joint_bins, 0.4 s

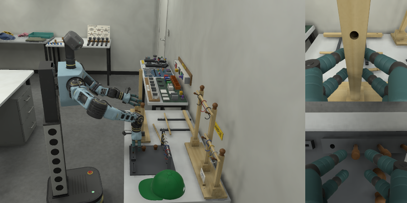R joints 92 75 -120 102 84 -63 -50, 415 -395 60, 0 0 -100, 21 98 0, 25, tips 19 -21 131, 19 21 131, -19 21 131, -19 -20 131. L joints 36 16 -67 112 -22 -75 153, 529 -37 222, 93 -18 -33, -19 -98 -2, 17, tips 19 15 130, 19 -18 131, -19 -18 130, -19 15 131. Torso joints 702. Base. Camera 40 -1786 1060, 29 86 -42, 95 -30 5

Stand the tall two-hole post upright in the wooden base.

128 127 128 127 128 128 128 59 128 128 128 128 128 128 128 128 128 128 128 128 118 126 133 124 121 135 125 4 128 128 128 128 128 128 128 128 128 128 128 128 128 128 128 128
